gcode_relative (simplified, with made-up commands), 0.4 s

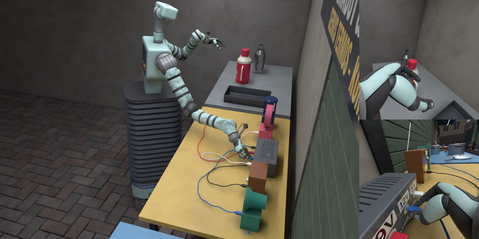R 377 -784 42, 63 -44 -64, -57 -82 0, 1, tips 12 28 103, 14 47 106, 6 37 53. L 517 148 351, 60 -60 -53, -71 -71 0, 32, tips 13 -9 104, 12 -70 105, 5 -37 62. Base. Camera -270 -2039 1033, 18 85 -49, 98 -21 1

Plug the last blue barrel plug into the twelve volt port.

T1 G91 G1 X9.3 Y-1.1 Z-0.5 A0.0 B0.0 C0.0 S0.0
T1 M100 (index) 0.4 -1.0 -0.8
T2 G91 G1 X-0.7 Y0.7 Z0.1 A0.0 B0.0 C0.0 S31.7
M100 (base) -0.1 0.0 0.0
